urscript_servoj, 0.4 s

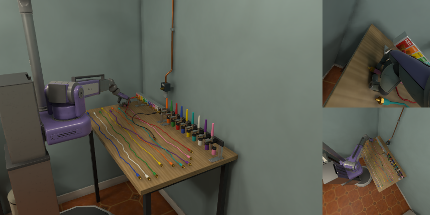R joints -49 78 165 -36 -68 73, 572 450 -2, -3 -7 -100, 97 -25 -2, 6, tips 17 30 104, 18 66 105, 6 36 87, -9 31 79, -18 32 70. Torso joints 693. Base. Camera -190 -1332 742, 49 79 -36, 85 -53 0
servoj([-0.8490, 1.3656, 0.165, -0.6359, -1.1853, 1.2698])
rq_move(238)
set_thumb([0.017, 0.030, 0.104])
set_index([0.018, 0.066, 0.105])
set_middle([0.006, 0.036, 0.087])
set_ring([-0.009, 0.031, 0.079])
set_little([-0.018, 0.032, 0.070])
set_torso([0.693])
set_base([0.000, 0.000, 0.0000])

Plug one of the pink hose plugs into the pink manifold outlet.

servoj([-0.8497, 1.3591, 0.166, -0.6359, -1.1789, 1.2756])
rq_move(251)
set_thumb([0.017, 0.034, 0.104])
set_index([0.018, 0.062, 0.105])
set_ring([-0.009, 0.031, 0.078])
